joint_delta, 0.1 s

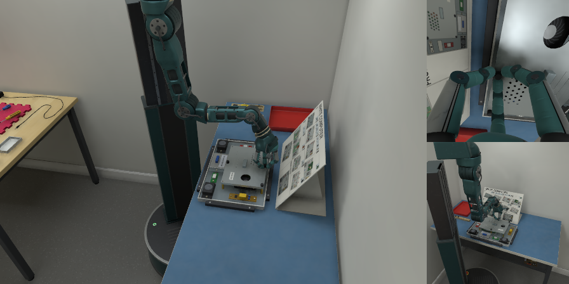R joints -61 2 91 -16 -57 -155, 287 318 72, 1 0 -100, -76 -64 0, 13, tips 0 -14 152, 13 8 152, -13 7 153. Torso joints 825. Base. Camera 1258 -176 1043, -76 21 -62, 30 95 -5

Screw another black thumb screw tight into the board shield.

R468524470374416736487t500503499i496498498m506497497 B500500500
